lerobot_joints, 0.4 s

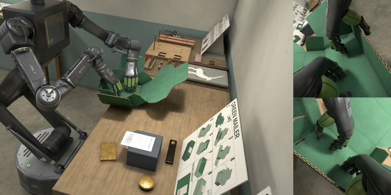R joints 44 26 -58 122 29 -101 59, 408 -56 847, -12 -1 -99, 98 15 -12, 73, tips 14 2 124, 21 89 126, 4 89 125, -12 90 122, -27 90 109. L joints 51 26 -52 94 69 -78 -25, 473 49 840, -2 8 -100, -25 97 9, 36, tips 15 -22 124, 20 -72 126, 4 -72 125, -12 -73 121, -27 -75 109. Torso joints 381. Base. Camera 777 -1058 1507, -14 83 -54, 97 23 10
{"right_j1.pos": 44.4, "right_j2.pos": 25.8, "right_j3.pos": -58.0, "right_j4.pos": 121.5, "right_j5.pos": 29.0, "right_j6.pos": -101.0, "right_j7.pos": 59.0, "right_grip.pos": 76, "right_thumb_x.pos": 14.3, "right_thumb_y.pos": 1.6, "right_thumb_z.pos": 123.8, "right_index_x.pos": 20.8, "right_index_y.pos": 89.3, "right_index_z.pos": 125.5, "right_middle_x.pos": 4.3, "right_middle_y.pos": 89.3, "right_middle_z.pos": 125.5, "right_ring_x.pos": -12.5, "right_ring_y.pos": 90.1, "right_ring_z.pos": 121.7, "right_little_x.pos": -26.8, "right_little_y.pos": 89.8, "right_little_z.pos": 108.9, "left_j1.pos": 51.1, "left_j2.pos": 26.1, "left_j3.pos": -51.9, "left_j4.pos": 93.9, "left_j5.pos": 68.6, "left_j6.pos": -78.3, "left_j7.pos": -24.6, "left_grip.pos": 37, "left_thumb_x.pos": 15.1, "left_thumb_y.pos": -21.6, "left_thumb_z.pos": 124.4, "left_index_x.pos": 20.5, "left_index_y.pos": -72.4, "left_index_z.pos": 125.8, "left_middle_x.pos": 3.7, "left_middle_y.pos": -72.2, "left_middle_z.pos": 125.2, "left_ring_x.pos": -12.4, "left_ring_y.pos": -72.9, "left_ring_z.pos": 121.3, "left_little_x.pos": -27.0, "left_little_y.pos": -75.2, "left_little_z.pos": 109.4, "t1.pos": 380.9, "forward.pos": 0.0, "left.pos": 0.0, "turn_left.pos": 0.0}

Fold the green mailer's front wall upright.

{"right_j1.pos": 46.3, "right_j2.pos": 24.8, "right_j3.pos": -57.7, "right_j4.pos": 116.9, "right_j5.pos": 33.3, "right_j6.pos": -100.9, "right_j7.pos": 57.6, "right_grip.pos": 71, "right_thumb_x.pos": 15.6, "right_thumb_y.pos": 6.6, "right_thumb_z.pos": 125.0, "right_index_x.pos": 20.8, "right_index_y.pos": 88.8, "right_index_z.pos": 125.3, "right_middle_x.pos": 4.3, "right_middle_y.pos": 89.9, "right_middle_z.pos": 125.5, "right_ring_x.pos": -12.5, "right_ring_y.pos": 89.9, "right_ring_z.pos": 121.7, "right_little_x.pos": -27.1, "right_little_y.pos": 92.0, "right_little_z.pos": 108.8, "left_j1.pos": 50.7, "left_j2.pos": 25.9, "left_j3.pos": -52.8, "left_j4.pos": 93.2, "left_j5.pos": 67.8, "left_j6.pos": -78.5, "left_j7.pos": -24.7, "left_grip.pos": 41, "left_thumb_x.pos": 15.2, "left_thumb_y.pos": -21.4, "left_thumb_z.pos": 124.5, "left_index_x.pos": 21.5, "left_index_y.pos": -79.4, "left_index_z.pos": 126.8, "left_middle_x.pos": 3.9, "left_middle_y.pos": -72.8, "left_middle_z.pos": 125.1, "left_ring_x.pos": -12.5, "left_ring_y.pos": -73.3, "left_ring_z.pos": 121.3, "left_little_x.pos": -27.1, "left_little_y.pos": -75.1, "left_little_z.pos": 109.4, "t1.pos": 381.7, "forward.pos": 0.1, "left.pos": 0.1, "turn_left.pos": 0.0}
